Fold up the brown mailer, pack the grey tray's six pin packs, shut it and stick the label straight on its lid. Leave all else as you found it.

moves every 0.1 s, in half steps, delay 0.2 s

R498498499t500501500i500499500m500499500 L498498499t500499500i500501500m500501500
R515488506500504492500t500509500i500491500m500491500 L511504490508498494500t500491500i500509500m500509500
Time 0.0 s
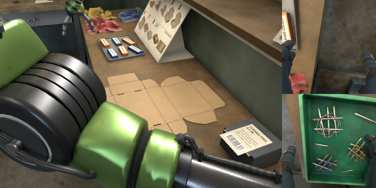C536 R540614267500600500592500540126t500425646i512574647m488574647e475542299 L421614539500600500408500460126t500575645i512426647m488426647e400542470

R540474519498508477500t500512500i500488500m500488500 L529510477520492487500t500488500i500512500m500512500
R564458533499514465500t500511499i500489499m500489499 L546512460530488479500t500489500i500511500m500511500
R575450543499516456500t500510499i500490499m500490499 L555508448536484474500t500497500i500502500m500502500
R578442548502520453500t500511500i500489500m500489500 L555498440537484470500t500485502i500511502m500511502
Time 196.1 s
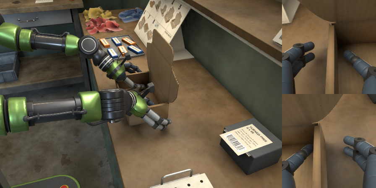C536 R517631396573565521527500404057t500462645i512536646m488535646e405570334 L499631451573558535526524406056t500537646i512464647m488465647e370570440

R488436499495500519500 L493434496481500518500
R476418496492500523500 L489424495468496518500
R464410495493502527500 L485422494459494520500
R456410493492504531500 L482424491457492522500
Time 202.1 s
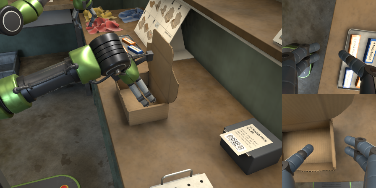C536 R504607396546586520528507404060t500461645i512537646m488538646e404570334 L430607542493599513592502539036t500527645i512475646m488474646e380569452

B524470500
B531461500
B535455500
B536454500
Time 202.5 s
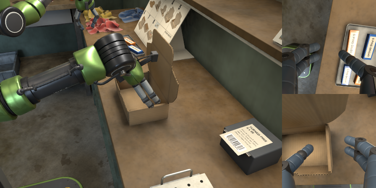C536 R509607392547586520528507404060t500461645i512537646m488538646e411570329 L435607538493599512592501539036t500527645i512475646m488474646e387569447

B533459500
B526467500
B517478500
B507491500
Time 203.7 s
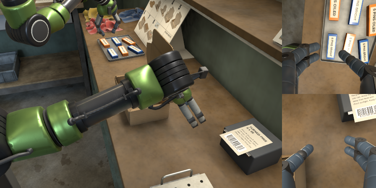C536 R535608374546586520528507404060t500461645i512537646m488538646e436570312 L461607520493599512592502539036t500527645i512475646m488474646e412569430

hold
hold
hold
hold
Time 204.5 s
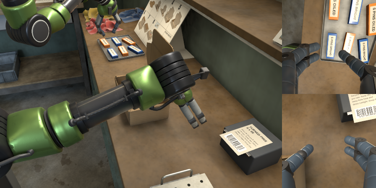C536 R536608374546586520528507404060t500461645i512537646m488538646e436570312 L462607520493599513592502539036t500527645i512475646m488474646e412569430

L499582496499500502500
L499560498
hold
L499512498
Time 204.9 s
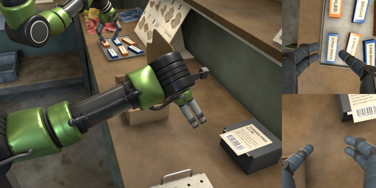C536 R535607374546586520528507404060t500461645i512537646m488538646e436570312 L462617519491599512592503539036t500527645i512475646m488474646e412569429

hold
hold
hold
L513520489
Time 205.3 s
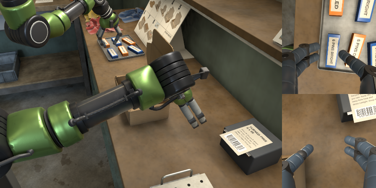C536 R536607374546586520528507404060t500461645i512537646m488538646e436570312 L462621519491599512592504539036t500527645i512475646m488474646e412569428

L526540482
L529552483
L523546490
L517536498
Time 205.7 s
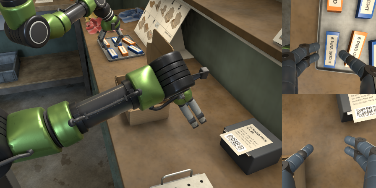C536 R535607374546586520528507404060t500461645i512537646m488538646e436570312 L464625518491599512592504539036t500527645i512475646m488474646e412569428

L512528501
L508518500
hold
hold
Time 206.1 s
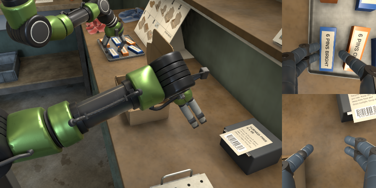C536 R536607374546586520528507404060t500461645i512537646m488538646e436570312 L467631517491599512592504539036t500527645i512474646m488474646e413569429

Lt500500501
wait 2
Lt500496500m500504500
L498498499t500494500
Lt500494500m500505500
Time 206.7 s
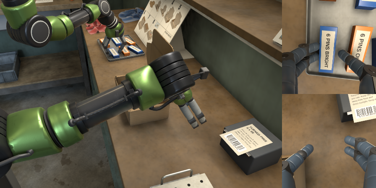C536 R535608374546586520528507404060t500461645i512537646m488538646e436570312 L468632517491599512592504539035t500526646i512474647m488474646e413569429

Lt500494500m500499500
Lt500499500m500501500
Lt500492497i500506499m500507498
Lt500485494i500512497m500514496
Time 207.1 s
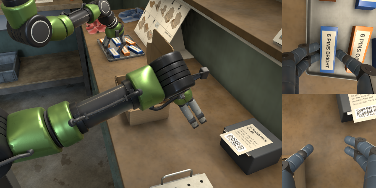C536 R536608374546586520528507404060t500461645i512537646m488538646e436570312 L468632517491599512592504539028t500520646i512474647m488476647e413569429

Lt500480491i500517495m500518494
hold
Lt500481492i500516495m500519494
Lt500481492
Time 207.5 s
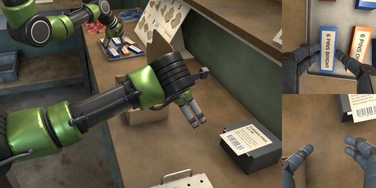C536 R536607374546586520528507404060t500461645i512537646m488538646e436570312 L467632517491599512592504539024t500518645i512476646m488477646e413569429

hold
L501496498
hold
hold
L499496498
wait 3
L499460496
L501428488500504500500
L511418459500518500500
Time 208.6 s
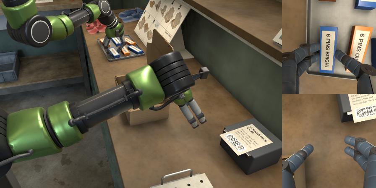C536 R536608374546586520528507404060t500461645i512537646m488538646e436570312 L468632517491599512592504539024t500518645i512476646m488477646e413569429

L520432427500532500500
L527454400500542500500
L532466388498548499500
L533472385498550499500
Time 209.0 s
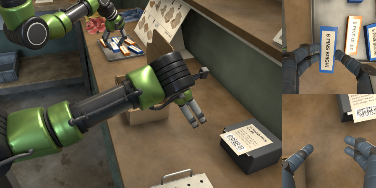C536 R536608374546586520528507404060t500461645i512537646m488538646e436570312 L470621511492599513596503529024t500518645i512476646m488477646e411570426

L533476385498552499500
L533478383500552500500
L533478383500552500500
L533476383498552499500
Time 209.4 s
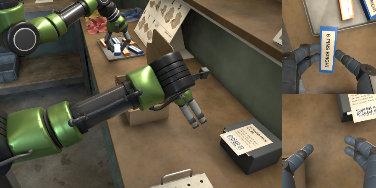C536 R536608374546586520528507404060t500461645i512537646m488538646e436570312 L475616493496599514600504502024t500518645i512476646m488477646e407570418

L533476383498552499500
L533478385498552499500
L533478385498552499500
L532480386498552499500
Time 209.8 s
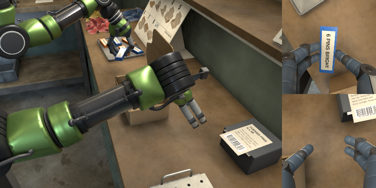C536 R536608374546586520528507404060t500461645i512537646m488538646e436570312 L481613475500599515597504474024t500518645i512476646m488477646e401570413

L532484388498550499500
L531488392498552499500
L528494396498552499500
L529496400498552499500
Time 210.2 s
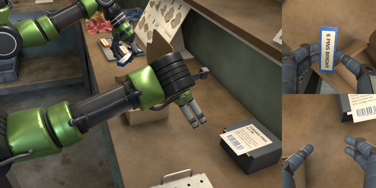C536 R536608374546586520528507404060t500461645i512537646m488538646e436570312 L486610457504599515586504449024t500518645i512476646m488477646e397569412

L529498400498552499500
L528498402498550499500
L528498402498550499500
L528500402498550499500
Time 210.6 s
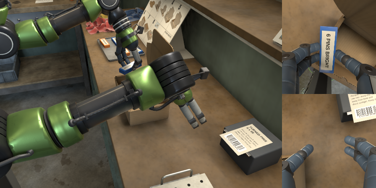C536 R536608374546586520528507404060t500461645i512537646m488538646e436570312 L491610441508599513568504427024t500518645i512476646m488477646e396569414

L528500402498552499500t500482493m500519493
L528504402498552499500
L527512408498550499500
L519540430500538500500
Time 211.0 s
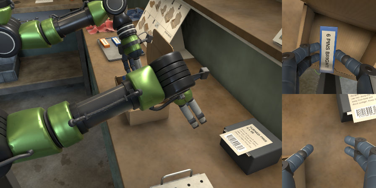C536 R536608374546586520528507404060t500461645i512537646m488538646e436570312 L496610426511599510545504411024t500518645i512476646m488477646e399570416

L511568457
L503590480
L500596492498504499500
L497586497
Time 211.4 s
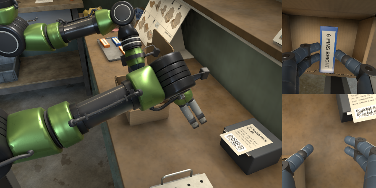C536 R536608374546586520528507404060t500461645i512537646m488538646e436570312 L499617415512599508527504404024t500518645i512476646m488478646e402570418

L496568499
L498542499
hold
hold
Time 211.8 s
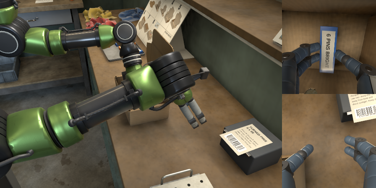C536 R536608374546586520528507404060t500461645i512537646m488538646e436570312 L499630415512599507525504403024t500518645i512476646m488478646e402570418

hold
L498500499
hold
Lt500486495i500512496m500515495
Lt500495499i500504499m500505499
Lt500501500i500499500m500499500
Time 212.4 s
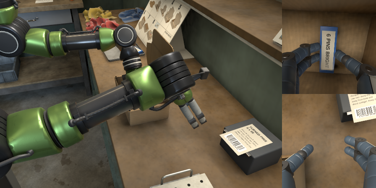C536 R536608374546586520528508404060t500461645i512537646m488538646e436570312 L500632414512599507526504403024t500518645i512476646m488478646e402570418

Lt500502500i500498500m500498500
Lt500503499i500497500m500497500
Li500497500m500497500
Li500498500
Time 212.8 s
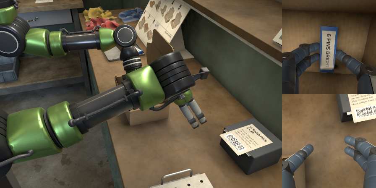C536 R536608374546586520528508404060t500461645i512537646m488538646e436570312 L500632414512599507526504403028t500521645i512475646m488476647e402570418

Lt500504500i500501500m500500499
L496492499t500504501m500501500
L492460498
L489420495
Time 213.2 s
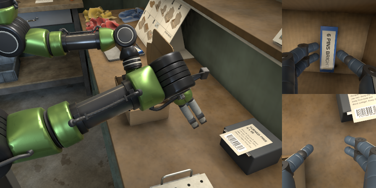C536 R536608374546586520528508404060t500461645i512537646m488538646e436570312 L500632414512599507526504403034t500524645i512473646m488474646e402570418

L484390498500496500500t500501500
L480382505500492500500
L475406533500480500500
L475438562500468500500
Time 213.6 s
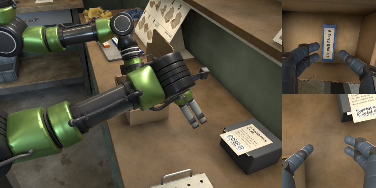C536 R536608374546586520528508404060t500461645i512537646m488538646e436570312 L498620414513599507526503404035t500527645i512474646m488474647e401570418

L473470584500458500500
L475486595500452500500
L474494599502450501500
L475496601502450501500
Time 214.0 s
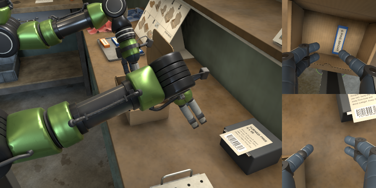C536 R536608374546586520528508404060t500461645i512537646m488538646e436570312 L494611423511599509542503409036t500527645i512474646m488474647e398570417

L474498599502450501500
L474498599502450501500
L475498601502450501500
L477500603502450501500
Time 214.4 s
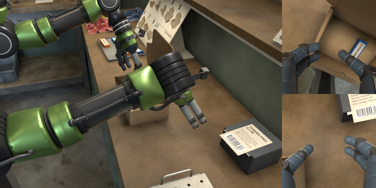C536 R536608374546586520528508404060t500461645i512537646m488538646e436570312 L491610439508599511565503424036t500527645i512474646m488474647e396569414

L478502606502450501500
L479506608502450501500
L480512615502450501500
L483516620502450501500
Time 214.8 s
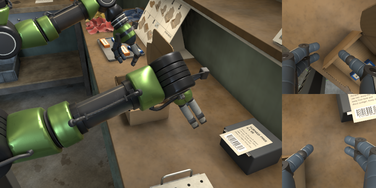C536 R536608374546586520528508404060t500461645i512537646m488538646e436570312 L487610456505599513583503445036t500527645i512474646m488474647e397569413

L484518622502450499500
L484520624502450501500
L484520624502450501500
L485520624502450501500
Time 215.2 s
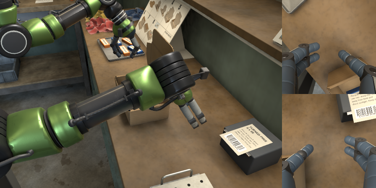C536 R536608374546586520528508404060t500461645i512537646m488538646e436570312 L484613475501599514595503469036t500527645i512474646m488474647e403570415

L485520624502450501500
L485520624502452499500
L485518624502452499500
L484518624502452501500
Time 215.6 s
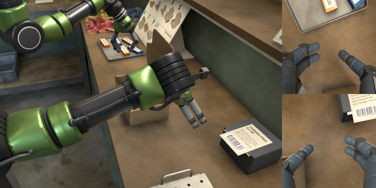C536 R536608374546586520528507404060t500461645i512537646m488538646e436570312 L482616494497599513600504496036t500527645i512474646m488474647e409570421

L484518624502450501500
L486518616502452501500
L490512584502464501500
L493506548
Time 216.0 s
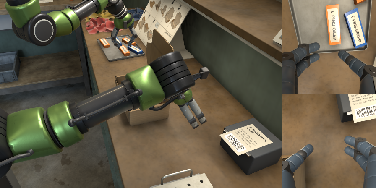C536 R536607374546586520528507404060t500461645i512537646m488538646e436570312 L480620514493599512597504523036t500527645i512474646m488474647e416569431

hold
hold
hold
hold
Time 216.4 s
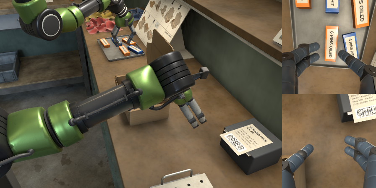C536 R536608374546586520528507404060t500461645i512537646m488538646e436570312 L479621523491599512594504534036t500527645i512474646m488474647e419567438

L502524501501494498500
L501548504501490498500
L501562504500490500500
L499558502
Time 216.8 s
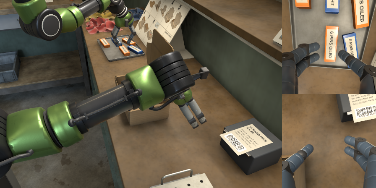C536 R535607374546586520528507404060t500461645i512537646m488538646e436570312 L479623523492599512593504536036t500527645i512474646m488474647e419567438

L498538499
hold
L499506498
hold
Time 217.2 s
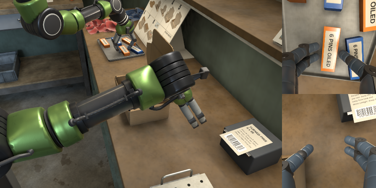C536 R536608374546586520528507404060t500461645i512537646m488538646e436570312 L479631524491599511592504539035t500527645i512474646m488474647e420567439

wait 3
Lt500501501
hold
L498500499
hold
Lt500502500
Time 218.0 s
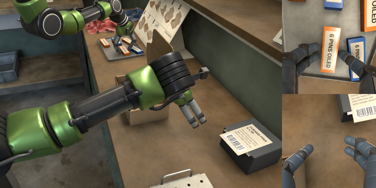C536 R536607374546586520528507404060t500461645i512537646m488538646e436570312 L479632524491599512592504539035t500527646i512474646m488474647e420567439

hold
Lt500501500
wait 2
Lt500494500i500505500m500505500
hold
Lt500494500m500505500
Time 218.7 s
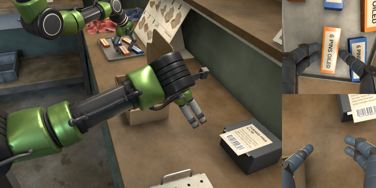C536 R536607374546586520528507404060t500461645i512537646m488538646e436570312 L479632524491599512592504539036t500528646i512474646m488474647e420567439

Lt500500499i500504500m500505500
Lt500498499i500501500m500501500
Lt500490497i500506498m500506498
Lt500481494i500511497m500511496
Lt500477491i500515495m500516494
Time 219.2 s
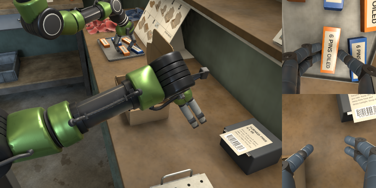C536 R536607374546586520528507404060t500461645i512537646m488538646e436570312 L479632524491599512592504539028t500524646i512479647m488479647e420567439

Li500516494m500517494
Li500517494
L499476498m500518494
L500440494
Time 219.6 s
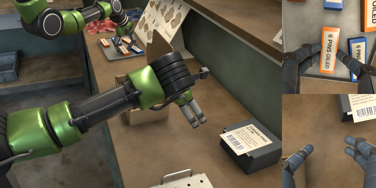C536 R536608374546586520528507404060t500461645i512537646m488538646e436570312 L479632524491599511592504539024t500520645i512479646m488479647e420567439

L503420474501510498500
L506424438500524500500
L507444403500538500500
L511460383500546500500
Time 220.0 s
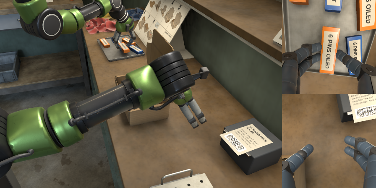C536 R536608374546586520528507404060t500461645i512537646m488538646e436570312 L479626523491599512592503538024t500520645i512479646m488479647e420567438

L511470373500550500500
L512474371500552500500
L512476371500552500500
L512478371498552499500
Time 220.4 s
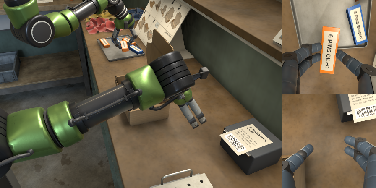C536 R535607374546586520528507404060t500461645i512537646m488538646e436570312 L481618507494599514598503517024t500520645i512479646m488479647e414569428

L512478371498552499500
L512478371498552499500
L511476373498552499500
L511476373498552499500
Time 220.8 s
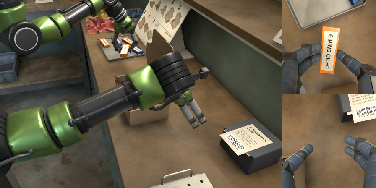C536 R536608374546586520528507404060t500461645i512537646m488538646e436570312 L483615487498599515599504489024t500520645i512479646m488479647e407570419

L512480379498552499500
L514484386498552499500
L515488396498552499500
L517490405500552500500
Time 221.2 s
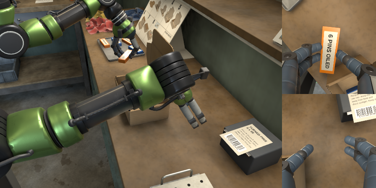C536 R536608374546586520528507404060t500461645i512537646m488538646e436570312 L485612467502599515592504462024t500520645i512479646m488479647e400570414

L519494414499552502500
L519496420498550501500
L522498427498550499500
L521498429498552499500
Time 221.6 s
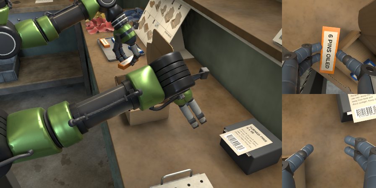C536 R536608374546586520528507404060t500461645i512537646m488538646e436570312 L488610452506599514578504437024t500520645i512479646m488479647e397569413

L521500429498552499500
L521500429498552499500
L521502429498550499500
L521506429500550500500
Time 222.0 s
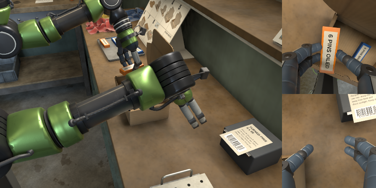C536 R536608374546586520528507404060t500461645i512537646m488538646e436570312 L492610440509599512557504418024t500520645i512479646m488479647e398570415

L518526441500544500500
L511554457500532500500
L504580476
L501594490498508499500
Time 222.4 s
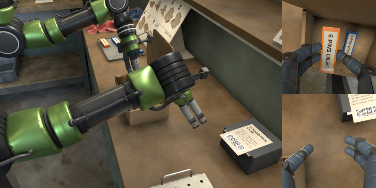C536 R536608374546586520528507404060t500461645i512537646m488538646e436570312 L496611429512599509533504406024t500520645i512479646m488479647e401570417

L499592496
L496578499t500480493m500518493
L496556499
L496532499
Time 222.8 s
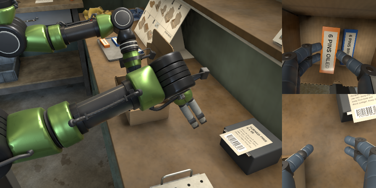C536 R536608374546586520528507404060t500461645i512537646m488538646e436570312 L497625426512599507526504403024t500520645i512479646m488479647e402570417

hold
hold
hold
hold
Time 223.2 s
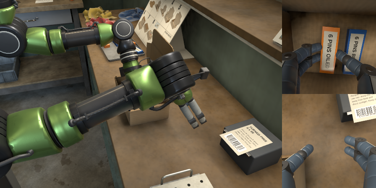C536 R536607374546586520528507404060t500461645i512537646m488538646e436570312 L497632426513599507526504403024t500520645i512479646m488479647e402570417

Lt500485494i500513495m500514495
Lt500495499i500505499m500505499
Lt500501500i500499500m500499500
Lt500502500i500498500m500498500
Lt500503500i500497500m500497500
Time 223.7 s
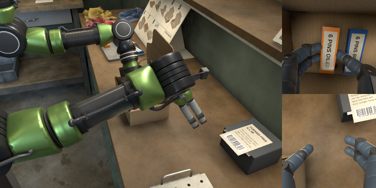C536 R536608374546586520528507404060t500461645i512537646m488538646e436570312 L496632426513599507526503403025t500521645i512478647m488478647e402570417

Lt500504500i500497500m500497500
Lt500504500
Lt500504500i500499500
hold
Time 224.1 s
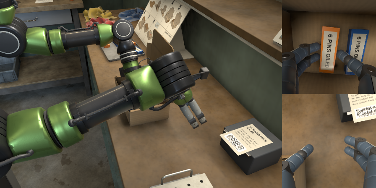C536 R536608374546586520528507404060t500461645i512537646m488538646e436570312 L496632426513599507526504403032t500524645i512475647m488475647e402570417

hold
L498492499
L495458497
L489416495
